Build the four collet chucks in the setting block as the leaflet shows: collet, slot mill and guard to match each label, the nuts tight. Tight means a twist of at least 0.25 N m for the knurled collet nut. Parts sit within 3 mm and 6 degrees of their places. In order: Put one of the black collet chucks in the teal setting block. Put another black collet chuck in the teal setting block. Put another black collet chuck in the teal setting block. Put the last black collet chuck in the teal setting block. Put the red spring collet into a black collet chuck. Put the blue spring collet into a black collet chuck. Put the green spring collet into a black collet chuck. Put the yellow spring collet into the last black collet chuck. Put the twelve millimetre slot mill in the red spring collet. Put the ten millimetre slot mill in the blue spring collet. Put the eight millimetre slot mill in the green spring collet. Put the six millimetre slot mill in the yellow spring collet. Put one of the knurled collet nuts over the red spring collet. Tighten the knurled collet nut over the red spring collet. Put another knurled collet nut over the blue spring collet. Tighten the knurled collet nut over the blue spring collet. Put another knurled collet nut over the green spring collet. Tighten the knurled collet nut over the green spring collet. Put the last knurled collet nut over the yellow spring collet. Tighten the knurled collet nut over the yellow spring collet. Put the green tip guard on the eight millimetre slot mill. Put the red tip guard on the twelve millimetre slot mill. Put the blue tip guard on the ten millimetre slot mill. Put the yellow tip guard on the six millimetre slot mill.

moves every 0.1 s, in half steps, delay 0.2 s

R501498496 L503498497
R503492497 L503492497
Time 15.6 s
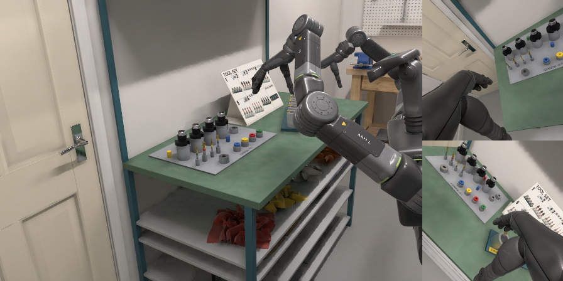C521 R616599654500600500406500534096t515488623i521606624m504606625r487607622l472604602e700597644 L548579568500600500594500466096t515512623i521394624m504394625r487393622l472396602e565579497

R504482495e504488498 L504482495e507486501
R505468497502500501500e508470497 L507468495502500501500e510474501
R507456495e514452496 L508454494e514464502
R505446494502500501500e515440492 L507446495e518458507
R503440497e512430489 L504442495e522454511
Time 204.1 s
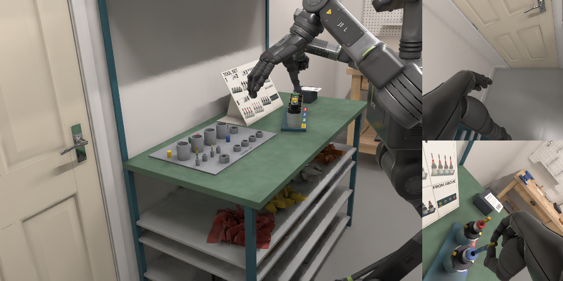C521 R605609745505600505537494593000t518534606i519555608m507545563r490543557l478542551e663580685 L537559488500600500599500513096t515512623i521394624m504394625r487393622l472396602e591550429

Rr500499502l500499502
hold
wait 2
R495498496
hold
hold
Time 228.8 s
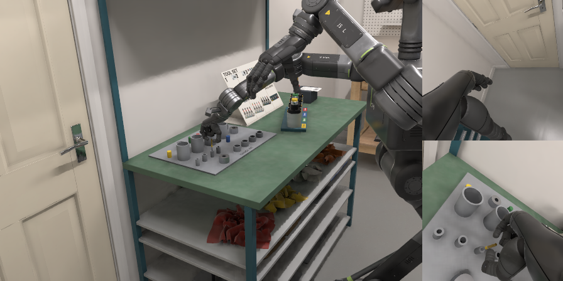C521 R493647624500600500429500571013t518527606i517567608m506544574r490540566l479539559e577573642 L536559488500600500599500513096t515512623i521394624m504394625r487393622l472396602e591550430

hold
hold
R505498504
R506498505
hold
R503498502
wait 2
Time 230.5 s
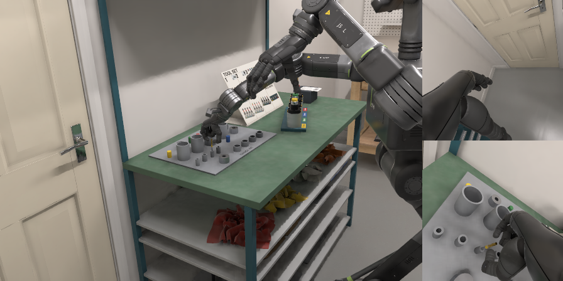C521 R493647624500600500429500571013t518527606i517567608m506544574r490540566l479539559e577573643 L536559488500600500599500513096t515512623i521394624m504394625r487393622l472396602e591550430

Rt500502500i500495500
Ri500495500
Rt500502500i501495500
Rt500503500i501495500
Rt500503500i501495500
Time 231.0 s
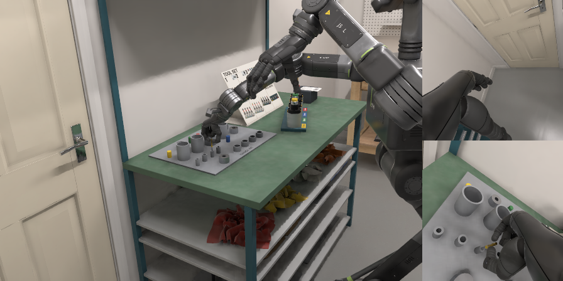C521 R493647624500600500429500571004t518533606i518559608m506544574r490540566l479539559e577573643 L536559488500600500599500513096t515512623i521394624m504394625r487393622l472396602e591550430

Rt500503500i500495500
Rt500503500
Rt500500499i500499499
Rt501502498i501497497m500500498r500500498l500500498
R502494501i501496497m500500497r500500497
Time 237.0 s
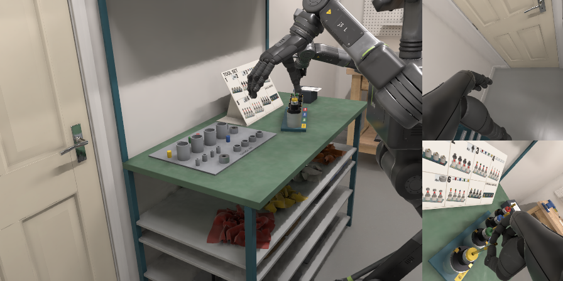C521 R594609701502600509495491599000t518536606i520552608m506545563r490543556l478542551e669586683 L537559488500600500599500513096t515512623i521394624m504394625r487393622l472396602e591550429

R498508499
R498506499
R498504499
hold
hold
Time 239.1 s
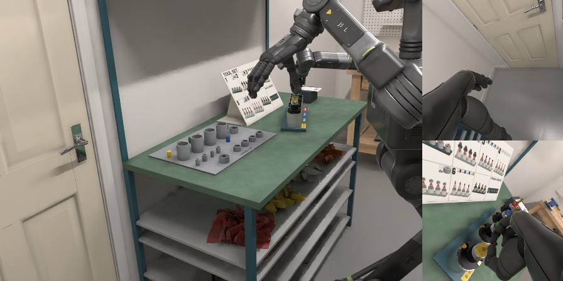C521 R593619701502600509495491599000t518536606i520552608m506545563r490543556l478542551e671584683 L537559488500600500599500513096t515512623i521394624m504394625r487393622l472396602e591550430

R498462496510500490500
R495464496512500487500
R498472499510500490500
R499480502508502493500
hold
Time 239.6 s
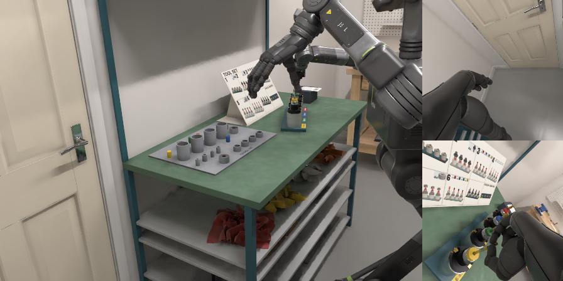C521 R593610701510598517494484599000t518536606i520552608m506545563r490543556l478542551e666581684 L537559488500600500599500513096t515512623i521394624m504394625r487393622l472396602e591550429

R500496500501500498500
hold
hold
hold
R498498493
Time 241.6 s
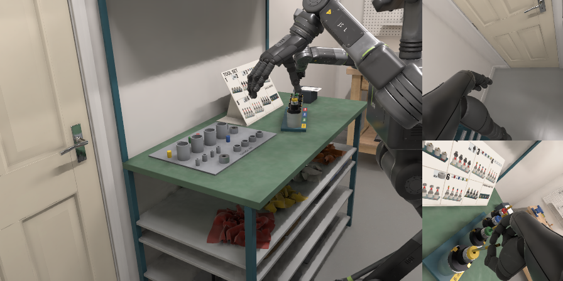C521 R593611700511598518494483598000t518536607i520552608m506545563r490543556l478542551e665580684 L537559488500600500599500513096t515512623i521394624m504394625r487393622l472396602e591550430

R498532506i500498499r500499502l501499502
R499530504t499503499i500497499m500500501
R499520502t500503499m500501499r500500499l500500499
R499510502t500504498i501497498m500501498r500501498
Rt501505498i501497498m500501498r500501498l500501498
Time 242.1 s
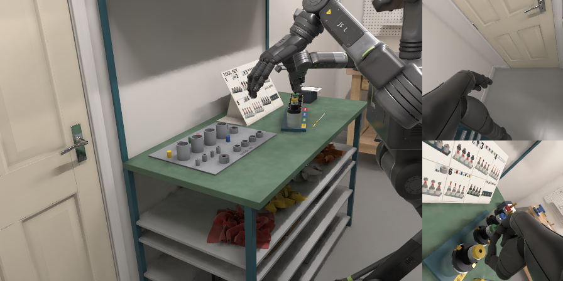C521 R593619701511598518494483598000t518538606i519550607m507544566r490542559l479541553e666582684 L537559488500600500599500513096t515512623i521394624m504394625r487393622l472396602e591550430

R498500499m500500498r500501498
Rt500504498m500500498
Rl500500499
hold
hold
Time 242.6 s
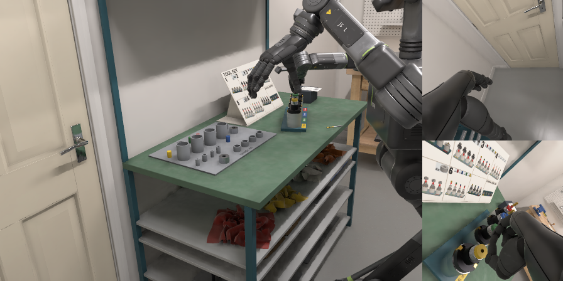C521 R593619701511598518494483598000t518539606i520550607m507545563r490543556l478542551e666581684 L537559488500600500599500513096t515512623i521394624m504394625r487393622l472396602e591550430

hold
R512498497500512500500
R527500498499526502500t501502499i500499499m500500502r500500501l500500501
R534506498499536502500t500497501i499506500m500499506r500498503l501497503
R533512500497538500500t500493501i498512501m500497508r500498507l501498505e495478504 Le499500502
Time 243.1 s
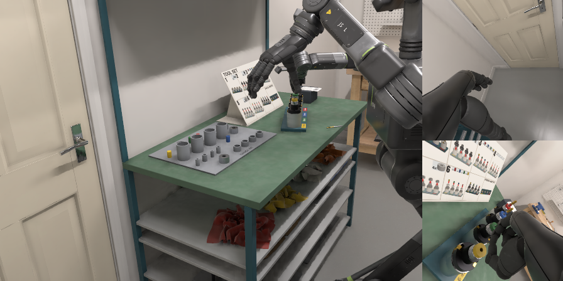C521 R596620701512598517502483598000t518539606i520550607m507545563r490543556l478542551e666581684 L537559488500600500599500513096t515512623i521394624m504394625r487393622l472396602e591550430

R526512499497534500500t500492502i498512501m500499509r500499505l501498507e492466504 Le499500502
R518512499497528500500t500494501r500500503e490462503 Le499500502
R514508498499526502500t500498499r500500502e490468503 Le500500500
R515510496500526500500t500499499r500500502e490472503 Le499500502
R517510498500526500500r500500502e489474502 Le499500502
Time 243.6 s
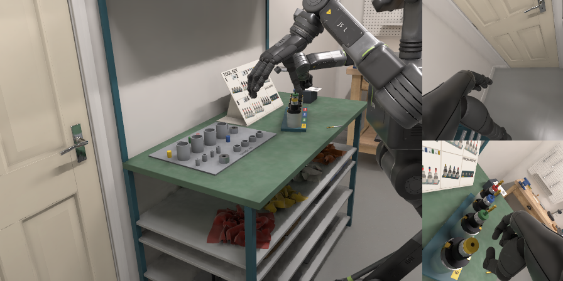C521 R602622701514598512527485595007t518531607i518563608m507543574r490541563l479539559e665576685 L537559488500600500599500513096t515512623i521394624m504394625r487393622l472396602e591550430

R516510499499526502500r500500502e490476500
R516510499499528502500l500500501e489476502 Le503496500
R517512498499534502500r500499501e486474499
R521514499499536502500e486478499
R521512499499540502500e490480500
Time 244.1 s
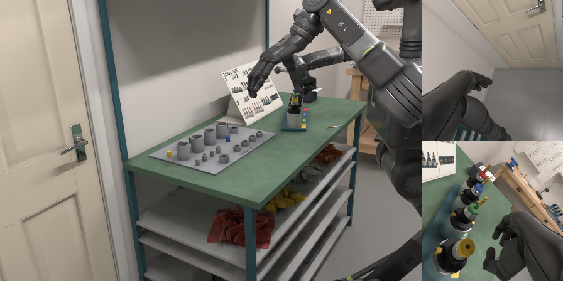C521 R606626701515599507552486584008t518531606i518563608m507543574r490541566l478539560e662568685 L537559488500600500599500513096t515512623i521394624m504394625r487393622l472396602e591550429

R521510499499540502500e487486500
R521512499499540502500e494492501
R520512500500540503500e497494500
R520512500500540503500e497500500
R520512497500540503500e500496500
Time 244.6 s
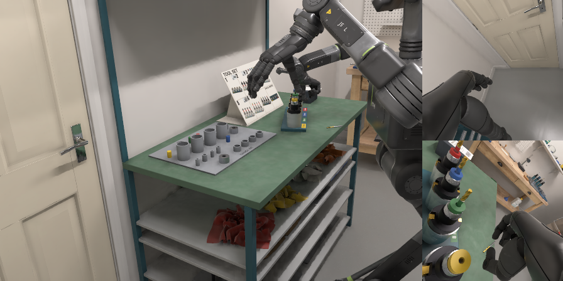C521 R611629701515599501576488564008t518531606i518563608m507543574r490540566l478539560e660565685 L537559488500600500599500513096t515512623i521394624m504394625r487393622l472396602e591550429

R520512497500538503500e496490499
R520512497500538503500e494482498
R518512499500540503500e497484498
R518510499500540503500e497484498
R518510499500540503500e497482498
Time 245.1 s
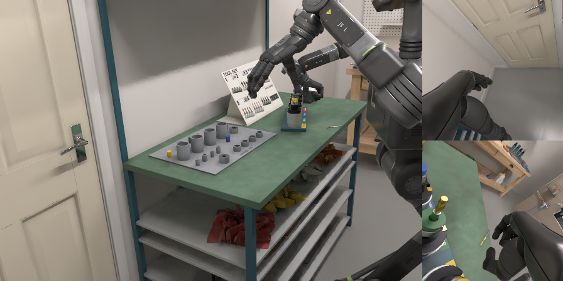C521 R616633700512599497593490535008t518531606i518563608m507543574r490540566l478539560e659563685 L537559488500600500599500513096t515512623i521394624m504394625r487393622l472396602e591550429

R520510497500540503500e495476496
R520512497500540503500e494472495
R520510497502540501500e495480496
R518510499502540501500e500486497
R518510499502538501500e502488497
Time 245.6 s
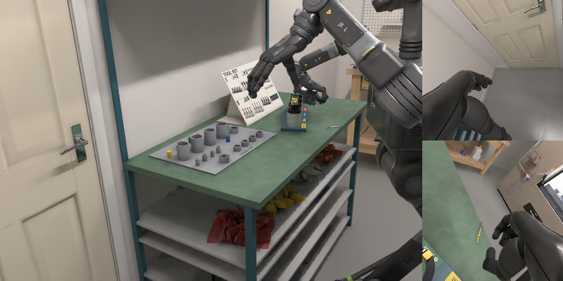C521 R621636700508600494600492501008t518531606i518563608m507543574r490540566l478539560e658558684 L537559488500600500599500513096t515512623i521394624m504394625r487393622l472396602e591550429

R520512497502538501500e505490496
R520512497503540502500e507494498
R520510497503540502500
R520510497502540501500
R520512497502538501500
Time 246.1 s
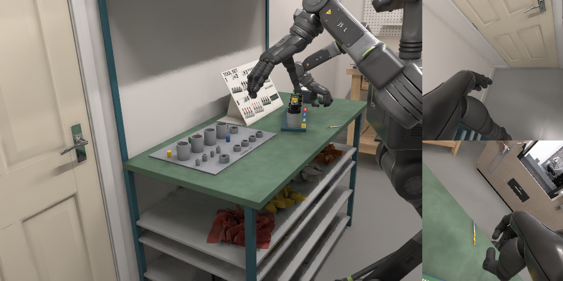C521 R626640700504600495594494466008t518531606i518563608m507543574r490540566l478539560e659555683 L537559488500600500599500513096t515512623i521394624m504394625r487393622l472396602e591550429

R520512497502538501500
R522512497503540502500
R522514497503540502500
R522514497503540500500
R520516497503540500500
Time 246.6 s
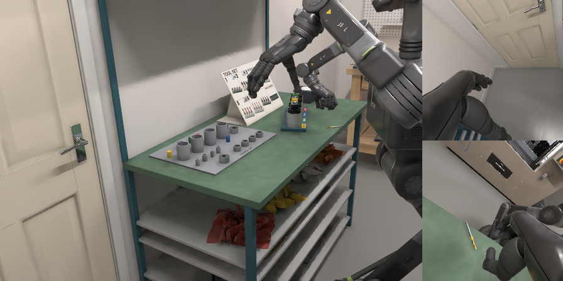C521 R631643700501600495577496437008t518531606i518563608m507543574r490540566l478539560e661553682 L537559488500600500599500513096t515512623i521394624m504394625r487393622l472396602e591550429

R520516497503540500500
R520520497503540500500
R521520496503540500500
R521524496503538500500
R522528497503538500500
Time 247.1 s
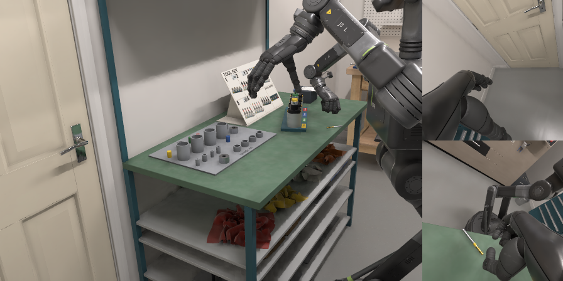C521 R637649699500600498548498412008t518531606i518563608m507543574r490540566l478539560e663551681 L537559488500600500599500513096t515512623i521394624m504394625r487393622l472396602e591550429

R518534496503536500500
R514538498503534500500
R508536496502524501500
R504526498
R500514497
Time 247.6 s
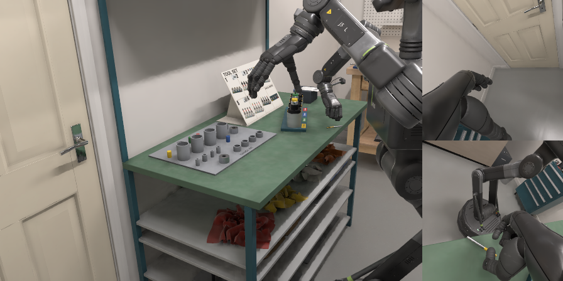C521 R642658699500600500520500402008t518531606i518563608m507543574r490540566l478539560e663554682 L537559488500600500599500513096t515512623i521394624m504394625r487393622l472396602e591550429

hold
hold
hold
hold
R497508498
R497518498501498498500
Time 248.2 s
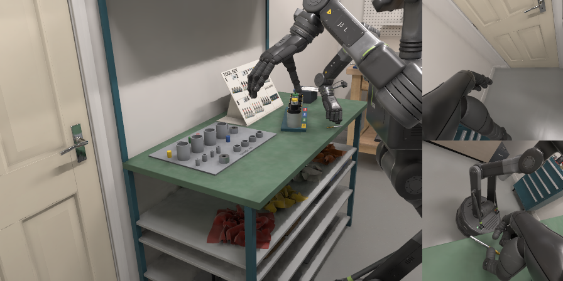C521 R642660699500600500519500402008t518531606i518563608m507543574r490540566l478539560e663555682 L537559488500600500599500513096t515512623i521394624m504394625r487393622l472396602e591550429

R497524498
R498522499500498500500
R498516499
R498510499
hold
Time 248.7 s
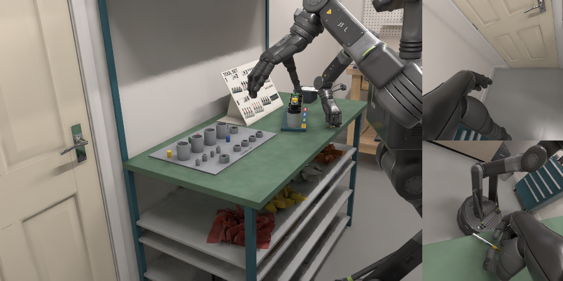C521 R641664699500600500520500402008t518531606i518563608m507543574r490540566l478539560e662558683 L537559488500600500599500513096t515512623i521394624m504394625r487393622l472396602e591550429

hold
hold
Rt500505500i500495500
hold
hold
Ri501496500
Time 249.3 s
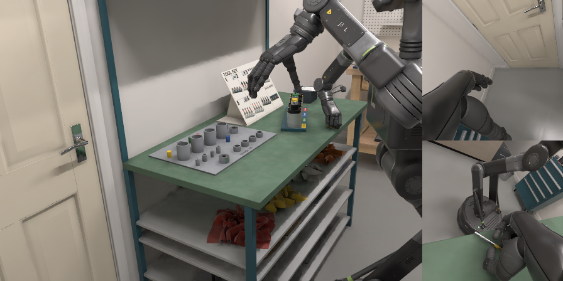C521 R641666699500600500521500402006t518532606i518562607m507543574r490540566l478539560e662560684 L537559488500600500599500513096t515512623i521394624m504394625r487393622l472396602e591550429

Rt500501500i501496501
Rt500501500i500496501
R498496499t500502500i500496500
R498492499t500503500i500496500
R498486499t500503500
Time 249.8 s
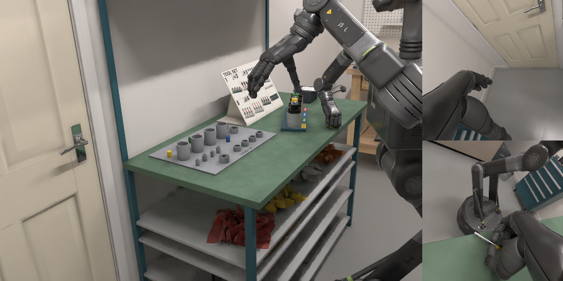C521 R642666699500600500521500402000t518536606i519555608m507543574r490540566l478539560e662559684 L537559488500600500599500513096t515512623i521394624m504394625r487393622l472396602e591550429

R498482499t500501499i500498499
R498478499t501503497i501496497m500500497r500500498l501501498
R500474497r500500497
R500472497t500505498i501495498m500500497r500500497l501500497
R498476499m500500497r500500497l500500497
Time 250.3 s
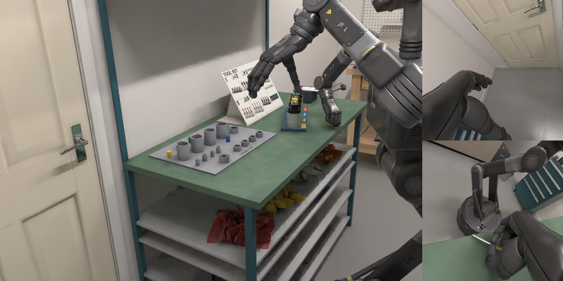C521 R641663699500600500521500402000t518537607i519553608m507543573r490540566l479539559e662557683 L537559488500600500599500513096t515512623i521394624m504394625r487393622l472396602e591550429

R498484499m500500497r500500497
Ri501496497m500500497r500500497l500500498
Rm500500497r500500497l500501498
hold
Rm500501498r500501498l500501498
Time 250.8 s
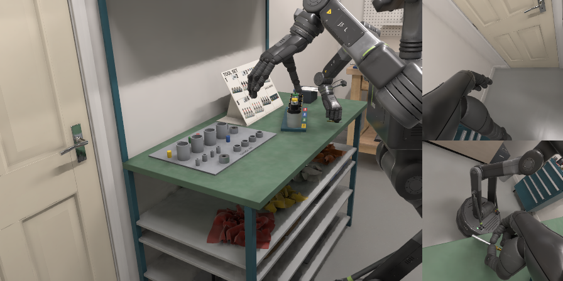C521 R642658699500600500521500402000t518537607i519553609m507543568r490540560l479539555e663554682 L537559488500600500599500513096t515512623i521394624m504394625r487393622l472396602e591550429

R495496496
R484492485
R466486472m500500499r499502499l500501499
R447480454
R434474445
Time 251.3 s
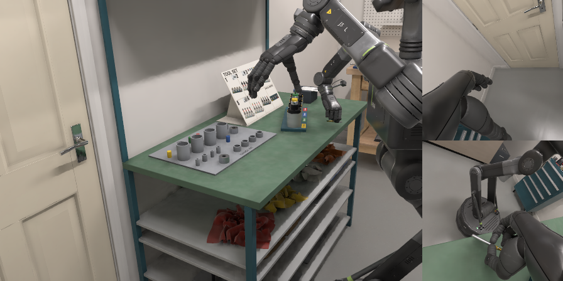C521 R641658698500600500521500402000t518537607i519553608m507544565r490541558l478541553e663554682 L537559488500600500599500513096t515512623i521394624m504394625r487393622l472396602e591550429

R428472440
R426472439
R426472439
R425472440
R421474445e491524508
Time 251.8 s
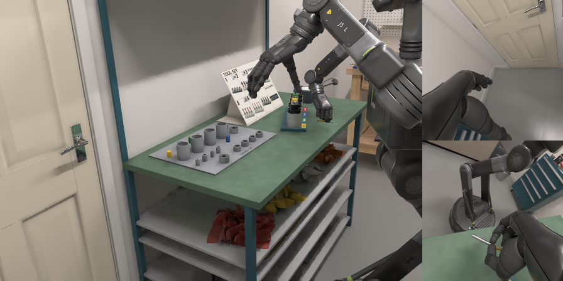C521 R625653685500600500521500402000t518537607i519553608m507544565r490542557l478542552e662551681 L537559488500600500599500513096t515512623i521394624m504394625r487393622l472396602e591550429

R423478452500498500500e490542513
R432482464499488502500
R447486474498474506500
R459490484498466506500
R462492487498462506500
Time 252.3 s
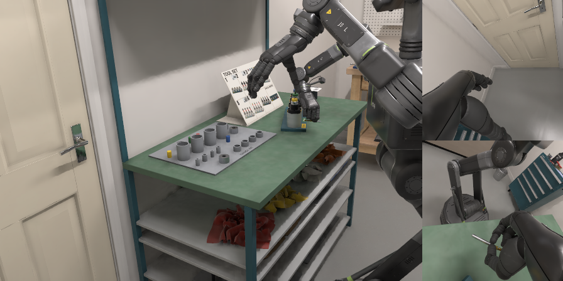C521 R607647673500600500524500403000t518537607i519553608m507544565r490542557l478542552e660558684 L537559488500600500599500513096t515512623i521394624m504394625r487393622l472396602e591550429

R466494489498462506500
R467494490497460508500
R469494491495460506500
R470494493496460505500
R472496494496460505500
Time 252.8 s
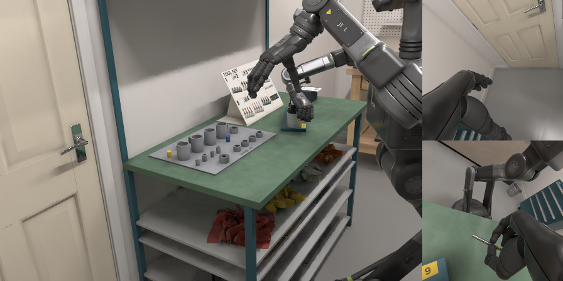C521 R597645670495600497553500415000t518537607i519553608m507544565r490542557l478542552e655575686 L537559488500600500599500513096t515512623i521394624m504394625r487393622l472396602e591550429

R472496494496460505500
R472494494495460504500e459546491
R474494495495460504500e455526493
R475496496495460504500e455504496
R475496496495460504500e456484499
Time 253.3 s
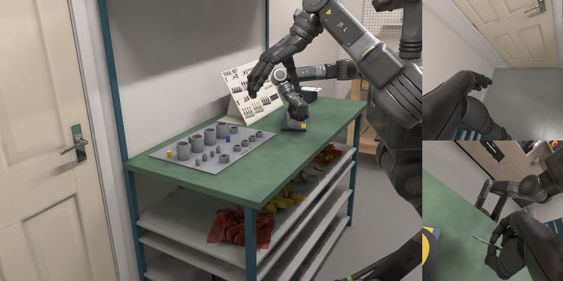C521 R590644668492599490579500439000t518537607i519553608m507544565r490542557l478542552e646591684 L537559488500600500599500513096t515512623i521394624m504394625r487393622l472396602e591550429

R475496496496460502500e457472500
R475494496496460502500e460466500
R476494495495460504500e461470498
R476494495493460502500e458472496
R478496496494460501500e459474494
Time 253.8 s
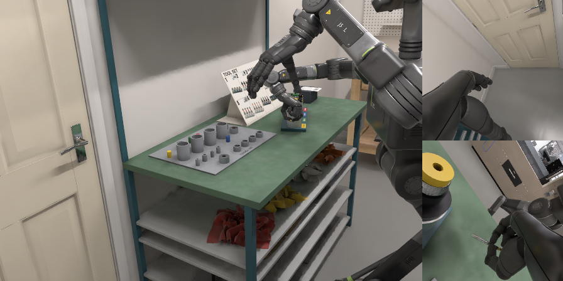C521 R584644667495598483595500470000t518537607i519553608m507544565r490542557l478542552e636588684 L537559488500600500599500513096t515512623i521394624m504394625r487393622l472396602e591550429

R477496497494462501500e460474493
R475496496493460500500e457474490
R475496496493460500500e458478489
R478496496494460498500e461476488
R479496494496460499500e464478488
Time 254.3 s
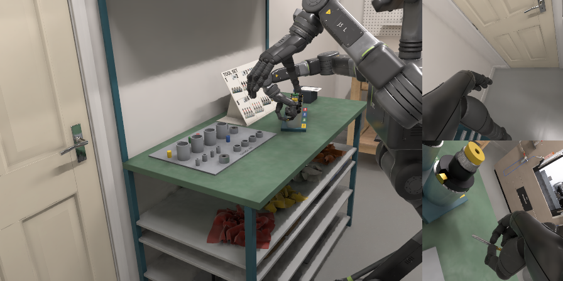C521 R578643666501597476600500504000t518537607i519553608m507544565r490542557l478542552e625581682 L537559488500600500599500513096t515512623i521394624m504394625r487393622l472396602e591550430

R476496495496460499500e467478487
R476494495494460498500e464474485
R476496495494460498500e462474484
R476494495494460498500e463468482
R478496496495462496500e462468481
